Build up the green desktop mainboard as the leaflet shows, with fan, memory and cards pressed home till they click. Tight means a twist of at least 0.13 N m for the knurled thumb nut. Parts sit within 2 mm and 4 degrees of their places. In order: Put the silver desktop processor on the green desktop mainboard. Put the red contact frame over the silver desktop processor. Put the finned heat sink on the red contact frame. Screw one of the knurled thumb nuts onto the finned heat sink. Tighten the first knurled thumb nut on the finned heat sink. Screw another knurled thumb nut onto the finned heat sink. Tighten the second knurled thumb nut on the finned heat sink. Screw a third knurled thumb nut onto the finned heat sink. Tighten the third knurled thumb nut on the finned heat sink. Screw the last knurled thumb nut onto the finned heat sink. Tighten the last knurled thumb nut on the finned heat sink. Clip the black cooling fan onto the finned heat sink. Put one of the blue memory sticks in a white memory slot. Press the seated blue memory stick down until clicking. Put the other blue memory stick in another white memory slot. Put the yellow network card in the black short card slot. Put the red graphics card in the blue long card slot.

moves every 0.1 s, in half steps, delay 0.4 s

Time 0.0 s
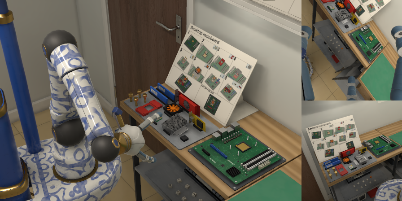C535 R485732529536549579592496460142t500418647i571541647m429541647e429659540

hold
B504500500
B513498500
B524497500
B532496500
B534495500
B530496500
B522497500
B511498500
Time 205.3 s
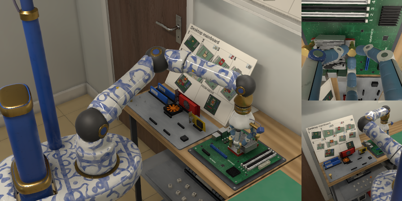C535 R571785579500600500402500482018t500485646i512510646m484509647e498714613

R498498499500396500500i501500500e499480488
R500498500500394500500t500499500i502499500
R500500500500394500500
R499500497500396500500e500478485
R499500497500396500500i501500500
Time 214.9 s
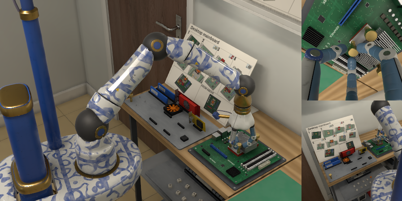C535 R571785578500600499562501578023t500481646i517509647m483510647e497691594

hold
hold
R501500503502502501500t500503500i497499500m503498500
R500500504t500505500i495498500m505497500
R499500502502502501500t500505500i495498500
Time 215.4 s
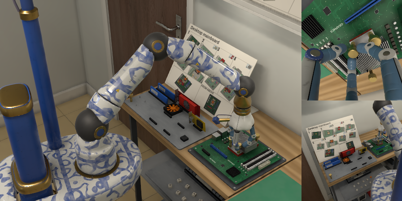C535 R571786578500600499547501588023t500481647i517509647m483510647e498690591

R500498500501504498500i499500500
Rt500507497i491495495m510494495
R500500500500506500500t500514492i482490488m518489488
R500500500500522500500t500519489i475486483m524486483
R500498500500538500500i476487484e498510514
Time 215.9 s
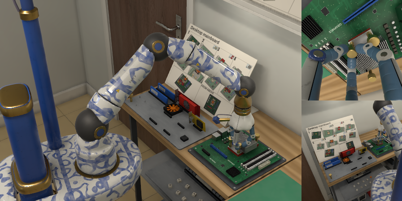C535 R571786579500600500549500587017t500484647i515508648m486508648e498690591

R500498500500546500500m522486484
R500498500500548500500t500517490
R498498499500548500500i475489484
R498498499500548500500
R499498502500550500500i475490484m520484485
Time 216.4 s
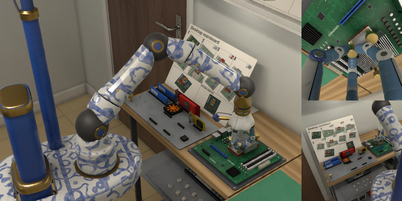C535 R571787579500600500566500575013t500486646i514506646m489509646e498691593

R500496500500546500500
R500496500500534500500e499508513
R500498500500522500500i474491484m519483485
R499498502500518500500
R500496500500516500500
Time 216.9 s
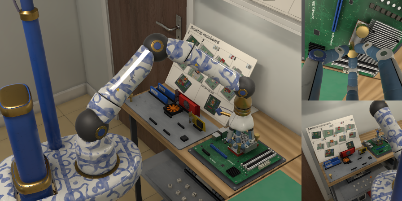C535 R571787579500600500592500538013t500486646i515506646m489509646e497693596

R500496500500516500500
R500498500500516500500i473492484m518482485
R498498499500516500500
R500496500500516500500
R500496500500518500500
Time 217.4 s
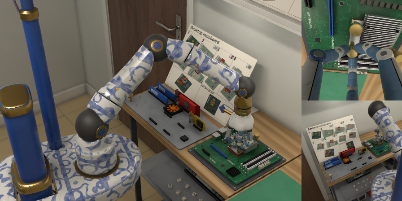C535 R571787579500600500598500519013t500486646i515505646m489509646e497694598

R500496500500518500500i473493484m518482485
R500496500500516500500
R500496500500518500500
R498496499500530500500
R498496499500540500500t501518490i472494484m517481485e496510514
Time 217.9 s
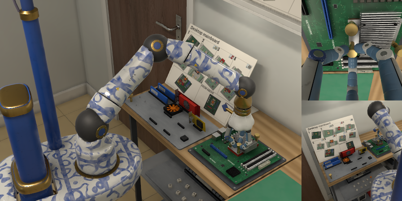C535 R571787579500600500600500504013t500486646i515505646m489509646e497695599

R500496500500528500500
hold
hold
Rt501513493i480492489m515488490
Rt500505498i492499497m505494497
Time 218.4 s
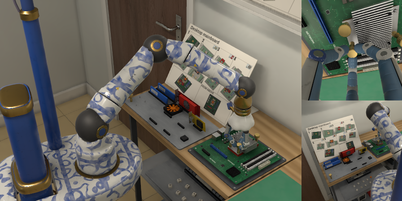C535 R571787579500600500598500479013t500486646i515505646m489509646e497696600

Rt500499500i500501500m499500500
Rt500499500i501501500m499500500
Rt500499500i501501500m498501500
Rt500498499i501501499m498501499
Ri501501499
hold
Ri500501500m498500500
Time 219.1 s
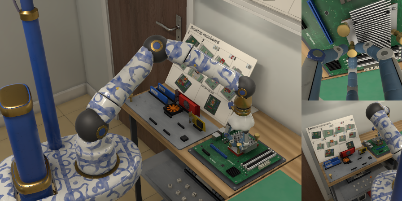C535 R571786579500600500597500477018t500483647i517506647m488510647e497697601

Rt500499501i500502501m498500501
Rm498499501
Ri499502501
Ri499501500
R497496501t500497500i501502500m497501500
R497478503499500497500
R490460508498498495500t500498500m498501500
R467464529495492487500
R447480549492488479500
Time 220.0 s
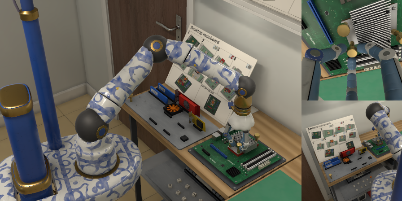C535 R571786579500600500597500477023t500480647i517510647m483510647e497697601

R438490555490486474500
R439494554492484470500e391458532
R443496549492484468500e393464524
R446498548491486467500e400470512
R446500548492484470500e404474503
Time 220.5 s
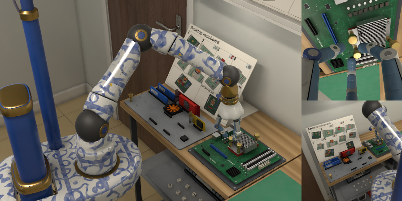C535 R563779586513599497598487484028t500478647i519511647m481511647e484688605

R442500551493482471500
R436500555495480472500
R431500561497478472500
R430500563498476475500
R429500567497474481500
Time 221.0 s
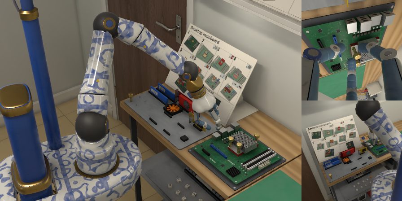C535 R548778600542591494591458500028t500478647i519511647m481511647e456678609

R426500568500472491500
R428500568501472498500
R428500568499472502500
R427500570498472505500
R426500572499472508500
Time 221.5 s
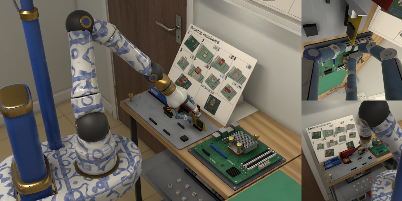C535 R530778618561579504577439521028t500478647i519511647m481511647e434673604

R427498570497472512500
R430498567494472517500
R433498566492474523500e487504499
R438498564489476526500e493508510
R439498563486476527500e502510516
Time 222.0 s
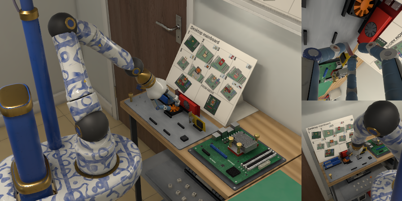C535 R509778637555581519571442541028t500478647i519511647m481511647e421673600

R442498562486478527500e510510522
R444498561483480528500e514514528
R444500561482480529500e517520536
R444500561481482527500
R445498559480484524500
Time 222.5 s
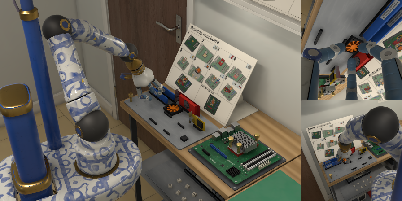C535 R490778655533592520569462562028t500478647i519511647m481511647e415675600

R446500557480484524500
R457506547485488519500
R469510534492492514500
R485518519497494507500
R498522505
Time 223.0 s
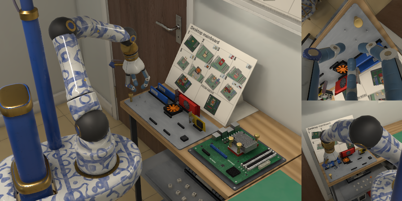C535 R474778671509599506562490578028t500478647i519511647m481511647e418682610

R502516501
hold
hold
hold
R496512494
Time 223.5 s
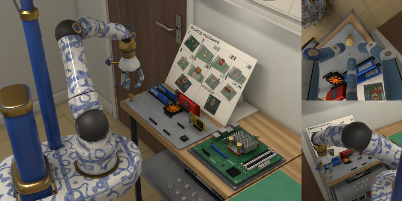C535 R468782677501600500558500581028t500478647i519511647m481511647e421688617

R493524490
R495530491e490512507
R497530497
R498524499
R501516498
R500508500
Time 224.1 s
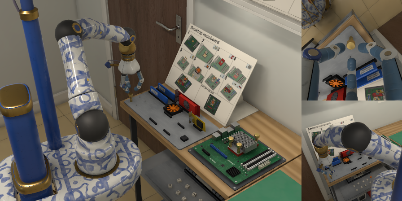C535 R467785676500600500558500581028t500478647i519511647m481511647e421688618

R500502500
R500500500
hold
Rt500503500i497498500m503498500
Rt500505500i495497500m504497500
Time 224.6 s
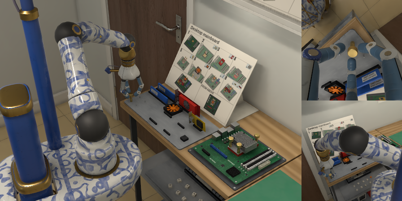C535 R467791675500600500558500581028t500478647i519511647m481511647e420691620

Rt500505500m505497500
Rt500505500i495497500m505497500
Rt500505500i495497500m505497500
Rt500501499i498499499m502499499
Rt500504497i494496496m506497496
Rt500507496i489494493m510494494
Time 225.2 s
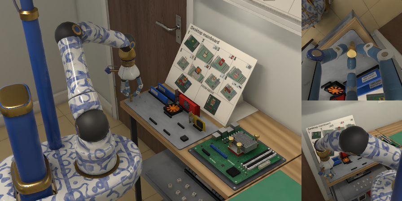C535 R467791675500600500558500581018t500483647i515509647m485508647e420691620

Rt500509496i488493493m512494494
Rm511494494
Ri489494494
hold
hold
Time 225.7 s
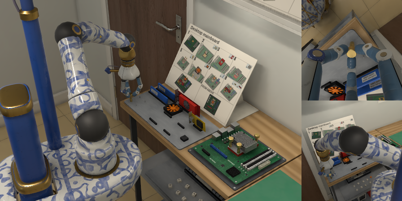C535 R467791675500600500558500581015t500484646i513507646m486507646e420691620

R500486500
R501470498
R507456494
R516450489500496500500
R531448479500492500500
R549450469500488500500e523472482
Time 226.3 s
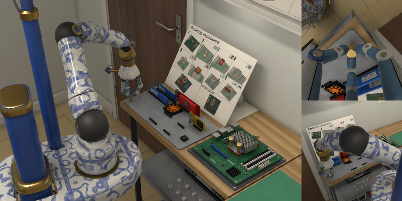C535 R467790675500600500558500581015t500485646i513507646m487507646e420690619

R567460458499486502500e532476483
R578470449499484502500e541476486
R584476445498482499500
R584482444498482499500
R586488444500482500500
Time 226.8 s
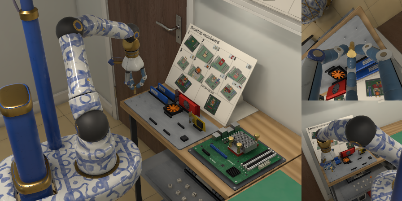C535 R473777671500600501553499585015t500485646i513507646m487507646e424683614

R588490445500480500500
R589492443498480499500e550496496
R587494443498480499500e548500500
R587496443501478498500e552502497
R587496443501478498500
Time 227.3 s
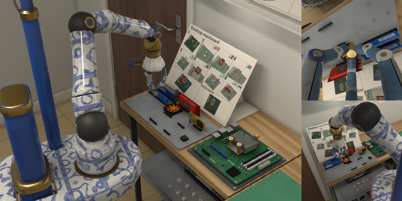C535 R496771656499600501539500592015t500485646i513507646m487507646e437677610

R587496443500480500500
R586496444498480499500
R586498444499478497500
R586498444501478498500e562516495
R587498443500480500500e563520496
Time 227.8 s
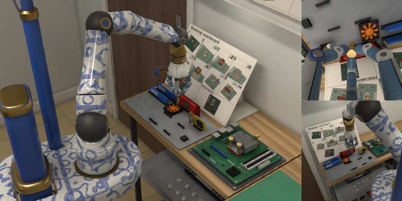C535 R520769640500600501519499598015t500485646i513507646m487507646e452677609

R589500443500480500500e568522491
R587500443501482498500e568524485
R587498443501482498500e567528482
R586498444501482498500
R586500444501482498500
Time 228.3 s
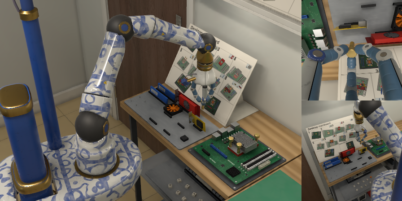C535 R544769625499600500499500600015t500485646i513507646m487507646e470681607

R586500444501484498500
R583502447501486498500
R565516459501490498500
R540532474501494498500
R517544490
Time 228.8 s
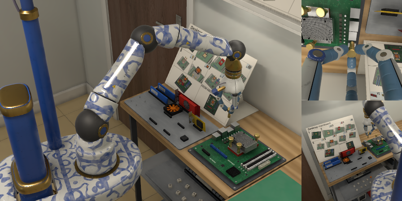C535 R568769609499600500481500598015t500485646i513507646m487507646e490689601

R503548497e506518511
R500542500
R500530500
R500516500
hold
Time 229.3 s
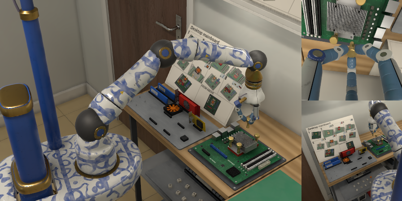C535 R583775600499600500473499596015t500485646i513507646m487507646e503699595

hold
hold
R501502503499500497500
R504506506497498497500
R504504506
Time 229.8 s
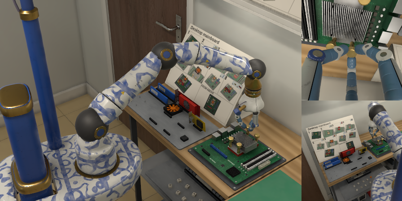C535 R583782600499600500473499596015t500485646i513507646m487507646e504702597

hold
hold
Ri488495494m510493494
hold
R498502499502502501500
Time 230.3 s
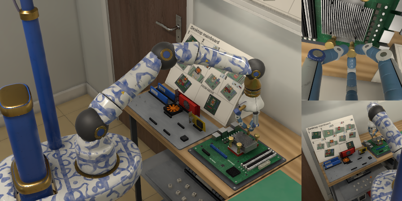C535 R584783601501600499472501596015t500485646i513507646m487507646e504702597

R498504499
R500506500
R500506500
R500506500
R500504500
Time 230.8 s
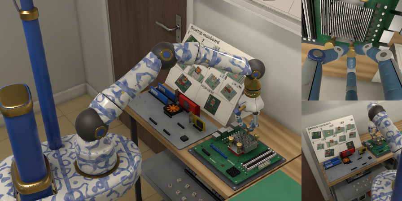C535 R583783601501600500473500596015t500485646i513508646m486507646e504702597

R500504500
R500504500
hold
R500500500i490494494m511494494
hold
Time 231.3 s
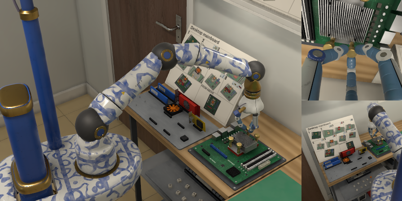C535 R583785601501600500473500596015t500485646i513508646m486507646e504703597

hold
R498500499500512500500t500509496i488493494m512494494
R498498499500528500500
R501498498500558500500
R501500498502588501500i488493493m512493493
R499498497502602501500e496516518
R499498497500604500500
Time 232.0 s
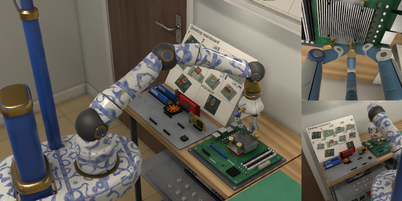C535 R583785601501600500477500597014t500485646i513508646m486507646e504703598

R499498497500602500500
R499498497500602500500
R499498497500604500500
R499498497500604500500e497516516
R499498497500604500500
